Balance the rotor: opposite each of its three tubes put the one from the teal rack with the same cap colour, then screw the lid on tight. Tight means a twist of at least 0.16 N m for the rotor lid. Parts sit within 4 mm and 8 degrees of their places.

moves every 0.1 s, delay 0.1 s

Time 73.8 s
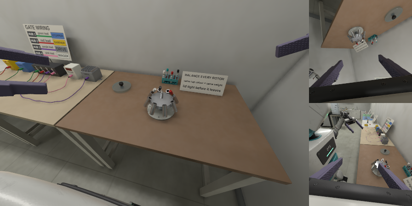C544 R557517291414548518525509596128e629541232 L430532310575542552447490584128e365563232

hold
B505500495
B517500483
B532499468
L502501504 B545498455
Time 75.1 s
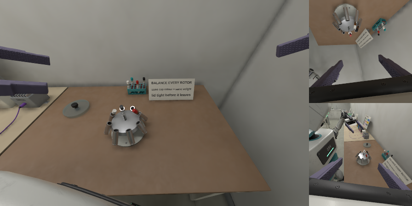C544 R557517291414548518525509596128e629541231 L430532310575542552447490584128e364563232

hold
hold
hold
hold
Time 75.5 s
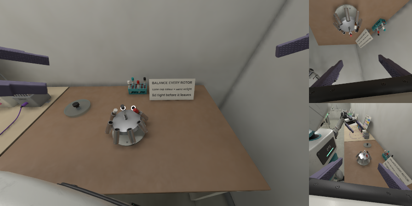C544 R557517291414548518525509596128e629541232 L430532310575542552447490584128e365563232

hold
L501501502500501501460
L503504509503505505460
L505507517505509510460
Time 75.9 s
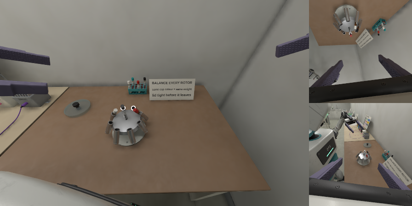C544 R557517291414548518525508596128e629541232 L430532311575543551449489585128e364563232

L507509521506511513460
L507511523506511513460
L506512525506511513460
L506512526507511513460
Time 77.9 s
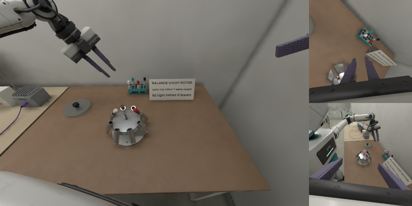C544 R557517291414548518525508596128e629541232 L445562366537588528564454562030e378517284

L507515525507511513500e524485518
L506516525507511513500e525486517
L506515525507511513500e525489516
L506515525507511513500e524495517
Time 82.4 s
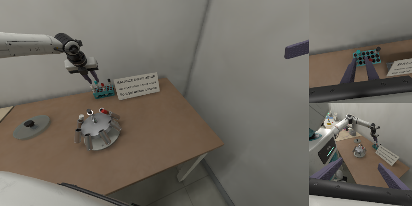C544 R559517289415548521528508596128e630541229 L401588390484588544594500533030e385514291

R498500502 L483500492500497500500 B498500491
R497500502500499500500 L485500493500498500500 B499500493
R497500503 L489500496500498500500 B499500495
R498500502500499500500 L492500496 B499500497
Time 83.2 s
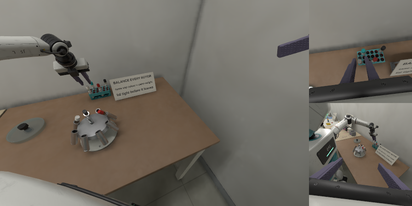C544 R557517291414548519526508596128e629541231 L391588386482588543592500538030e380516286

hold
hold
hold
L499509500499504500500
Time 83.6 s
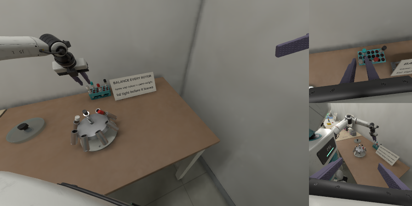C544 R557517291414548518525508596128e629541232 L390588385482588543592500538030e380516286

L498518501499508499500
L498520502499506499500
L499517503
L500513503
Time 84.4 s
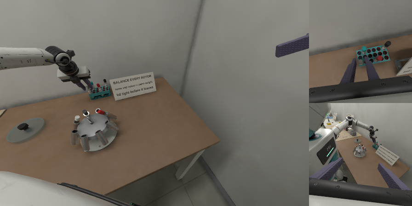C544 R557517291414548518525508596128e629541232 L390599387486589543595500531030e380520287

L500500500500500500470
hold
hold
hold
hold
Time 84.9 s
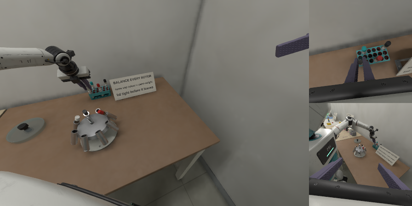C544 R557517291414548518525508596128e629541232 L389599387486589543595500531015e380520287

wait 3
L500490500500500500504
L500478500
L500470500
L500466499
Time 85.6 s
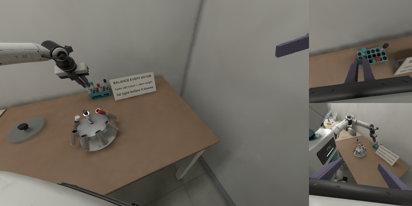C544 R557517291414548518525508596128e629541232 L389593387486589543595500531015e380518287

L502460495499498498500
L505456488497495495500
L510459477495493493500
L515464466494491491500
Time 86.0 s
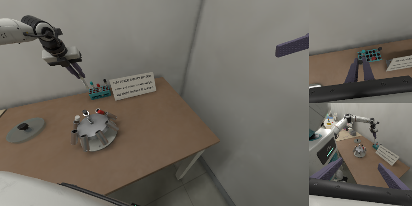C544 R557517291414548518525508596128e629541232 L391574383489591541593496536016e379513284

L518471458493491490500
L521477454493491489500
L523483452493490489500
L524487451492490489500
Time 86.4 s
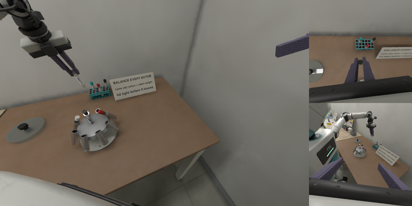C544 R557517291414548518525508596128e629541232 L400562364498595532586485549016e375511275

L525492450492490489500e487516485
L527496450493490489500e487522487
L528502451493491489500
L529507452492491489500
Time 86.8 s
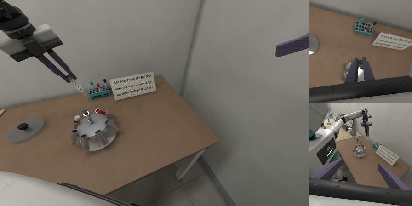C544 R557517291414548518525509596128e629541232 L411558343510597524574477563016e368518268

L531514455492491489500
L531521459493491490500
L526527469493491490500
L521530480494492490500
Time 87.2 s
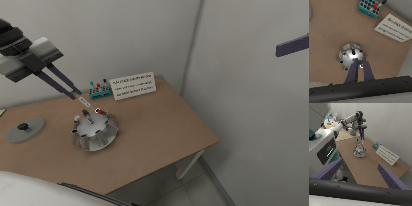C544 R557517291414548518525508596128e629541232 L424565324522596517561473575016e364531263

L516528490495494493500
L510521496497497496500
L505511499
L502504499500499499500
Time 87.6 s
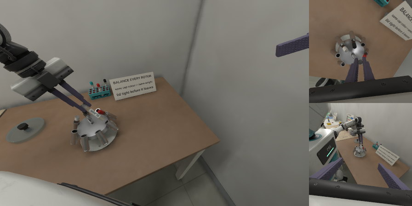C544 R557517291414548518525508596128e629541232 L430575320530595513553473580016e363542262

hold
hold
L502503501
L504507501500501500500
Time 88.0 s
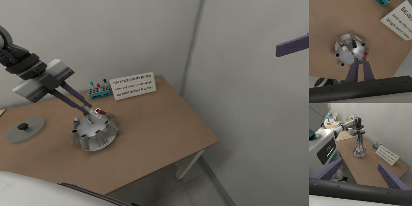C544 R557517291414548518525508596128e629541232 L431576320530594513552472581016e363544261

L503507500
L502505500
L500504502
L499503502500499501500
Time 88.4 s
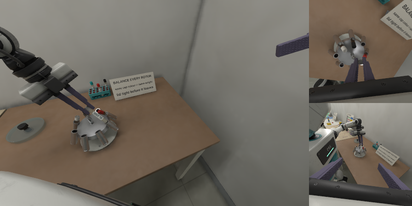C544 R557517291414548518525508596128e629541232 L432579320530595513553472580016e363544261

L503502498503498505500
L509502495507497510500
L513505495508496512500
L514510495507496510500
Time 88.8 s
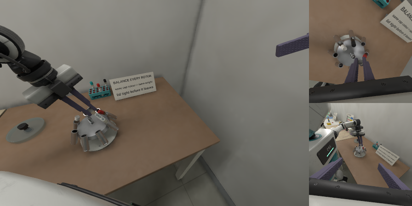C544 R557517291414548518525508596128e629541232 L434580319519596520553473581016e364539262

L513515496504498506500
L512518498502499503500
L510516499
L508512500e503495506
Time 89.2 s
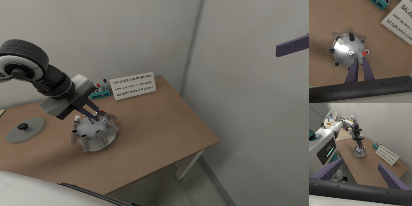C544 R557517291414548518525508596128e629541232 L440587318509596526552473581016e366525266

L504506500e502501504
L501502500
hold
hold
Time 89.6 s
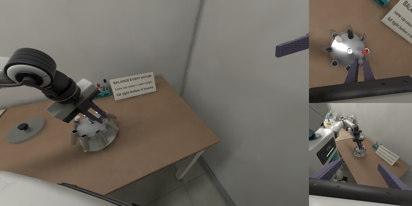C544 R557517291414548518525508596128e629541232 L442590318510596526552473581016e367524268

L500499500500500500512
hold
hold
hold
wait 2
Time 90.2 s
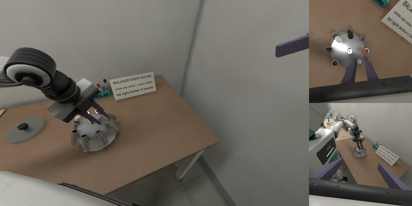C544 R557517291414548518525508596128e629541232 L441589318510596526552473581028e367524268

L499499500
L494489500
L488477502500501501500
L481470511502504503500
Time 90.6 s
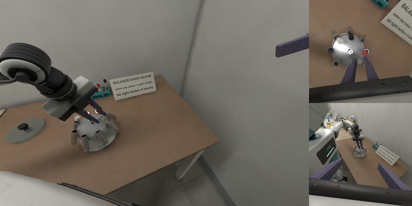C544 R557517291414548518525508596128e629541232 L440586318510596526553473581028e366526267

L477470523503507506503
L478477536504510507500
L480486545505511509500
L481493549505512509500
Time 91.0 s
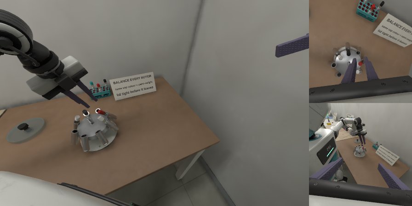C544 R557517291414548518525508596128e629541232 L430574330505595530564474572031e366524266

L483496551505512509500
L485500551506511509500
L486502552506511509500e514486518
L487504552506512509500
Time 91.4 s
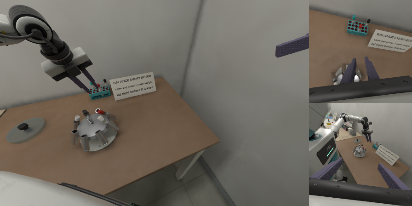C544 R557517291414548518525508596128e629541232 L423573352498593537579479557031e372513272

L488506552506512508500
L488508552506512508500
L488509552506512509500
L489511552507512509500
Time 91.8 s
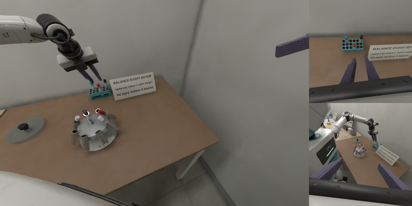C544 R557517291414548518525508596128e629541232 L417576375494590544591486540031e380509281

L490513551507512508500
L491516547506512508500
L492518542506511508500e516513522
L495520530505508506500e511514516
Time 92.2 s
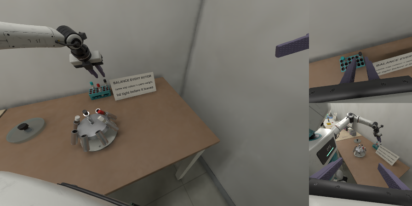C544 R557517291414548518525508596128e629541232 L412582397492585552597496522031e389510292

L497520518503505504500e507511510
L499513508
hold
hold
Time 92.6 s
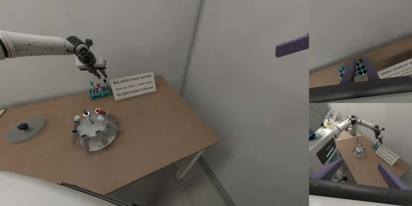C544 R557517291414548518525508596128e629541232 L411588404491583556599500516031e393514298

L500500500
L500502501
L499509503e504500503
L499517505501499499500e507501506
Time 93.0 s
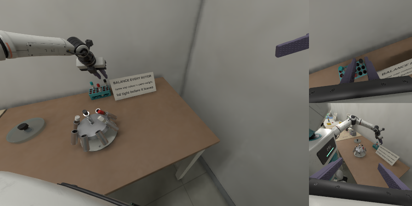C544 R557517291414548518525508596128e629541232 L411589404491582556599500516031e393514298

L499518506e507503506
L499516505500500500500
L499513504
L499510503
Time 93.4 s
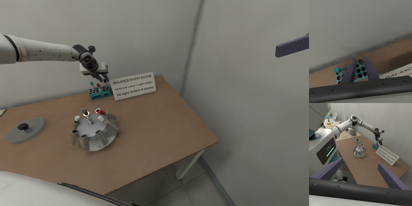C544 R557517291414548518525508596128e629541232 L410597406491582556599500517031e396516300

L500505502
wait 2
L500500500500500500470
hold
L500501500
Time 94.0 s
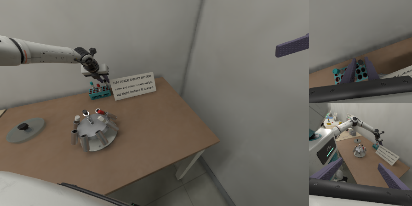C544 R557517291414548518525508596128e629541232 L410599407491582556599500517031e397517302

hold
hold
hold
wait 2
L500490500500500500504
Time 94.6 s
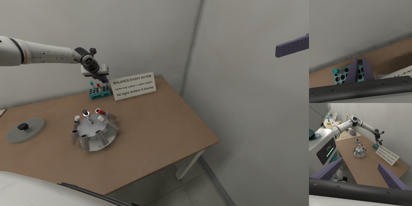C544 R557517291414548518525508596128e629541232 L410599407491582556599500517015e397517302

L500478500
L500470500
L500466499
L501461494499502499500
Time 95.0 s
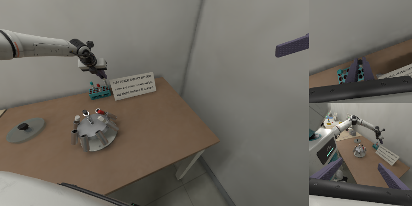C544 R557517291414548518525508596128e629541232 L410589407491582556599500516015e396514300

L502458487497504498500
L503461474495506496500
L506466463493508494500e476495476
L508472455492509494500e474500474
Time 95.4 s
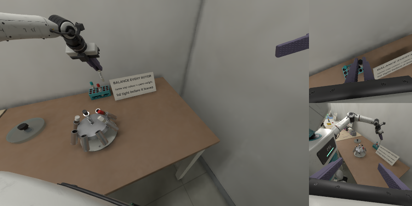C544 R557517291414548518525509596128e629541232 L411571399499585553599496509015e391508293

L509478451492509494500
L510482449492509494500
L511485447491509494500
L511490446491509494500
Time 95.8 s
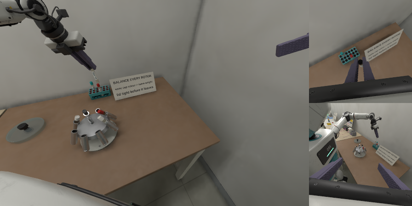C544 R557517291414548518525509596128e629541232 L416561377513590542599487496015e379509281

L512493445491509494500
L513496445491509494500
L514499445491510494500
L515504445491510494500
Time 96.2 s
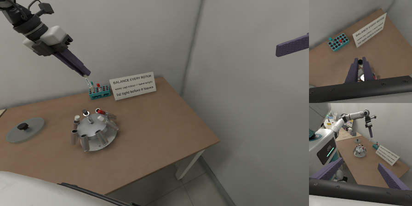C544 R557517291414548518525509596128e629541232 L421558353527592529596477485015e370516271

L516509445491509494500
L518515448491509494500
L518520452491509494500
L517525461492509494500
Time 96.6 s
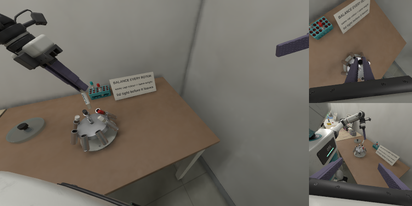C544 R557517291414548518525508596128e629541232 L429562329538591514591466475015e365529264

L515527471492508494500
L511525482494505496500
L508520491497503498500
L505512496
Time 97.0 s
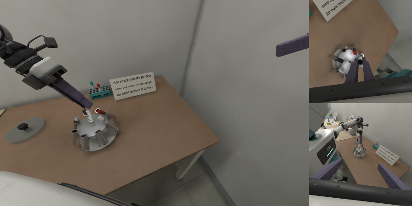C544 R557517291414548518525508596128e629541232 L435573318545589501585457470015e363541262

hold
L500500500500500500500
hold
L500500500
L501503499
L502507498e499501497
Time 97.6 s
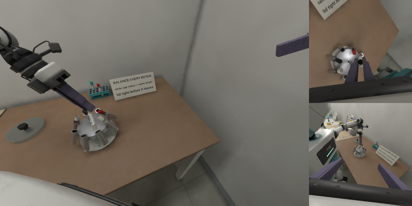C544 R557517291414548518525508596128e629541232 L436575318546589500585457469015e363543261

L502507498
L502505498
L502503501
L502503502500500499500
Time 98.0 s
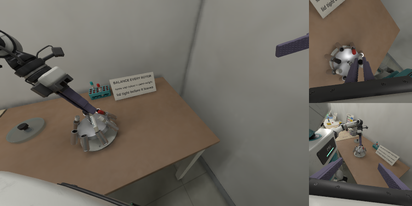C544 R557517291414548518525508596128e629541232 L437578317546589501585457469015e363544260

L500503496505497497500
L498503490511494496500
L499507487512494496500
L501513487510495496500
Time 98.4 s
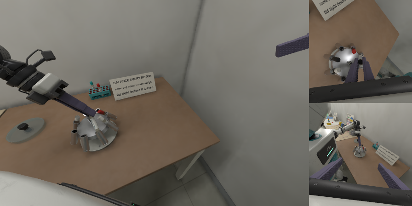C544 R557517291414548518525508596128e629541232 L437579315549586513584456469015e364556256

L504517488507497497500
L506518490503498499500
L506516492501499500500
L504513495
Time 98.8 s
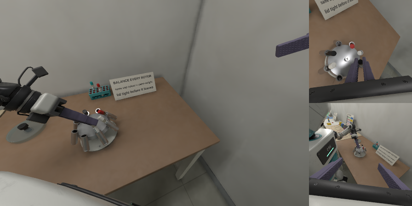C544 R557517291414548518525508596128e629541232 L439586310551583523584456469015e369574245

L502507497
hold
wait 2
L500500500500500500512
hold
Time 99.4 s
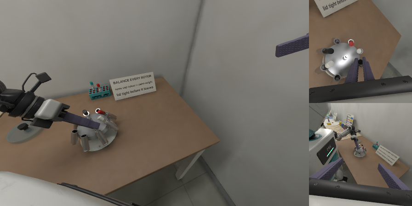C544 R557517291414548518525508596128e629541232 L439589308551583523584456469015e370577242

hold
hold
hold
hold
L498494503
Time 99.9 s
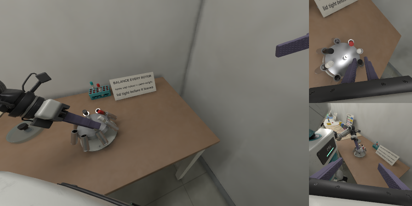C544 R557517291414548518525508596128e629541232 L439589308551583523584456469027e370577242

L494483507
L489473514500499501503
L484467521501496504500
L481467530501493506500
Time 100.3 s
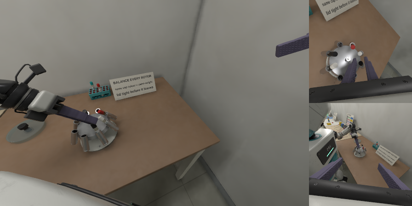C544 R557517291414548518525508596128e629541232 L437582312551583524585457470027e368572247

L480473538501491506500
L480481544502491507500
L480488547503491507500
L480493548503490507500
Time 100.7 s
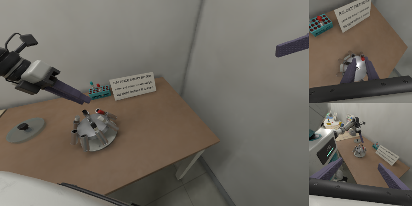C544 R557517291414548518525508596128e629541232 L428570328539587530592466480030e364553257

L481498549503490507500
L481502550503491508500
L481506550502491508500
L482509550503490507500e514463521
